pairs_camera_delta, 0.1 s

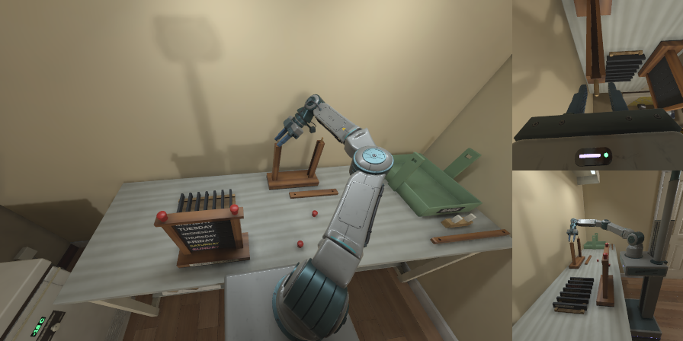R 110 -143 835, -64 60 48, 15 71 -69, 37. Base. Camera 799, 0 -71 -71

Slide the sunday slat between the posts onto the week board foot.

position x=-40 y=-10 z=-30 rotation rx=+3.3 ry=-3.3 rz=-6.4 | base forward=+0 left=+0 turn_left=+0.0
